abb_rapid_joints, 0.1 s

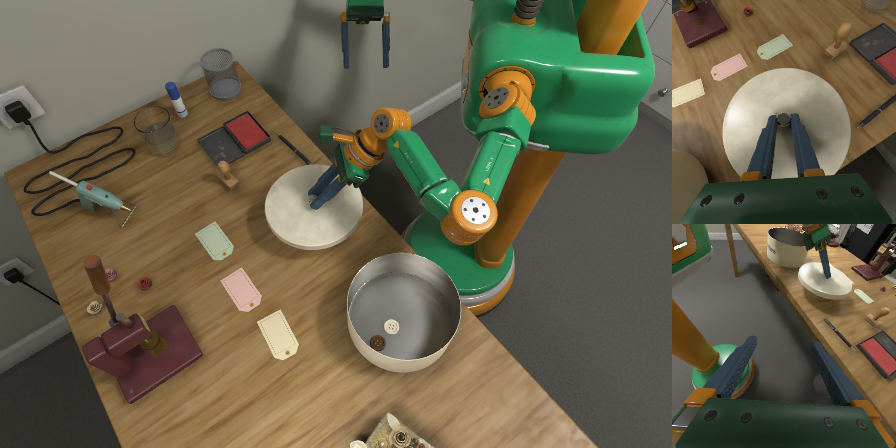R joints 56 45 -36 97 -65 89 -60, 347 -60 126, -14 80 -58, 97 24 10, 80. L joints 49 77 -40 133 54 -89 -113, 403 296 82, 59 20 -78, 32 -95 -1, 20. Torso joints 638. Camera 256 797 838, 11 -51 -86, -99 -16 -3
T_ROB_R: MoveAbsJ [55.9,45.2,-35.7,96.8,-65.1,89.4,-59.9], vmax, fine, tool0;
T_ROB_R: g_MoveTo 80.0;
T_ROB_L: MoveAbsJ [48.8,77.0,-40.2,133.2,54.0,-88.7,-112.9], vmax, fine, tool0;
T_ROB_L: g_MoveTo 20.1;
Set_torso [638.5];

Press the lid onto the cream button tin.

T_ROB_R: MoveAbsJ [55.9,45.3,-35.7,96.9,-65.1,89.3,-59.9], vmax, fine, tool0;
T_ROB_L: MoveAbsJ [53.4,83.1,-34.9,135.0,63.0,-93.7,-111.3], vmax, fine, tool0;
T_ROB_L: g_MoveTo 0.2;
